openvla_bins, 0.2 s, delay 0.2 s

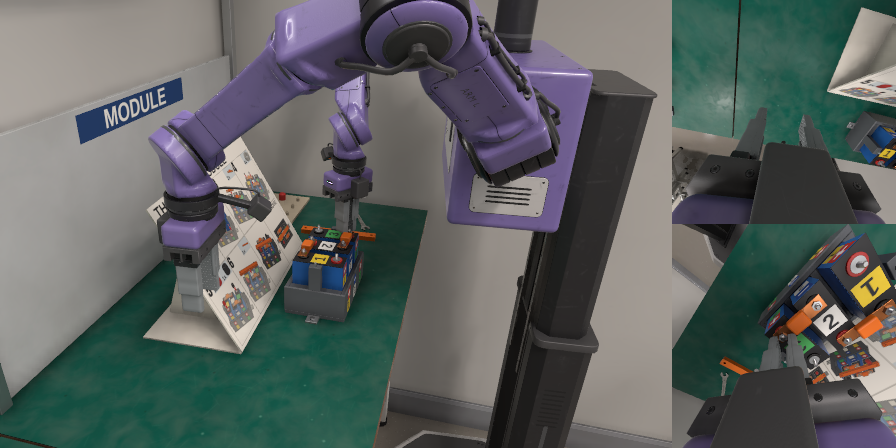R 21 2 1141, -3 90 44, -76 26 -59, 12. L -189 95 758, -3 90 44, 18 -42 89, 46. Base. Camera 1435, 3 -90 -44

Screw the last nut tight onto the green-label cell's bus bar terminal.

131 128 129 125 203 166 22 128 128 128 128 128 128 124 128 128 128
